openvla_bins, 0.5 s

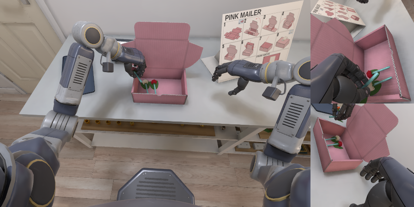R 256 -69 534, -13 39 91, -66 -72 21, 62, tips 15 9 124, 21 86 125, 4 85 125, -13 86 122, -27 88 109. L -75 -120 593, 1 45 89, -95 29 -13, 3, tips 15 -35 124, 21 -55 126, 4 -52 125, -13 -56 122, -28 -50 109. Base. Camera 564, 0 -53 -85

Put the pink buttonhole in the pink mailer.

128 128 128 128 128 128 165 128 128 128 128 128 128 128 128 128 128 128 128 128 128 128 207 134 139 145 153 187 1 128 127 128 128 129 128 128 128 128 129 129 128 128 128 128 128 128 128
